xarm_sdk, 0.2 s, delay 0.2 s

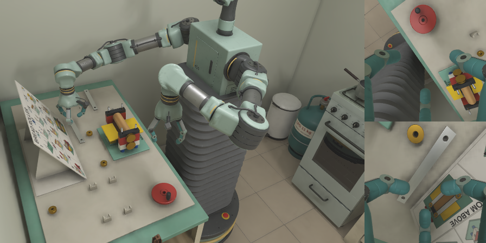R 625 -240 909, 0 0 -100, 99 12 0, 47, tips 0 -32 133, 27 16 132, -27 15 132. L 400 231 1115, 0 0 -100, 100 -1 0, 78, tips 0 47 146, 40 -24 147, -41 -23 147. Base. Camera 827 930 1847, -44 -64 -63, -86 50 9
right.set_servo_cartesian([624.7, -240.0, 909.5, -179.8, 0.0, 96.7])
right.set_gripper_position(279)
right.move_thumb(0.0, -31.6, 132.8)
right.move_index(26.9, 15.5, 132.1)
right.move_middle(-27.2, 15.3, 131.9)
left.set_servo_cartesian([400.2, 231.4, 1114.7, -179.9, 0.0, 89.5])
left.set_gripper_position(466)
left.move_thumb(0.0, 46.9, 146.4)
left.move_index(40.4, -23.9, 146.8)
left.move_middle(-40.9, -23.5, 146.7)
base.move(0.0, 0.0, 0.0)

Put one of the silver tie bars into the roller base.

right.set_servo_cartesian([624.6, -239.8, 879.2, -179.8, 0.0, 92.7])
right.set_gripper_position(285)
right.move_thumb(0.0, -31.8, 132.8)
right.move_index(27.6, 15.7, 132.3)
right.move_middle(-28.0, 15.6, 132.1)
left.set_servo_cartesian([400.2, 231.2, 1114.8, -179.9, -0.1, 89.5])
left.set_gripper_position(469)
left.move_thumb(0.0, 46.8, 146.4)
left.move_index(40.6, -24.1, 146.9)
left.move_middle(-41.5, -23.7, 146.6)
